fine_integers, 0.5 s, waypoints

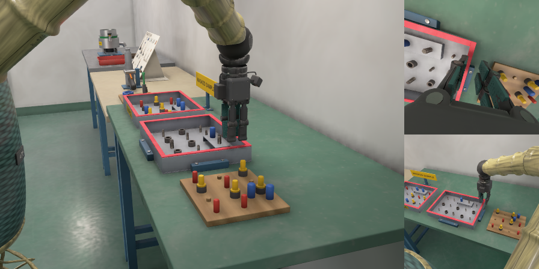R 711 71 91, 0 1 -100, 15 -99 -1, 27. Camera 480 -945 428, 14 94 -31, 99 -15 -2
71051,7109,9109,-31250,-2294,-16,2682

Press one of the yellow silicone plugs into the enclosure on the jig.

71993,-2522,8177,-31302,-2301,27,2683
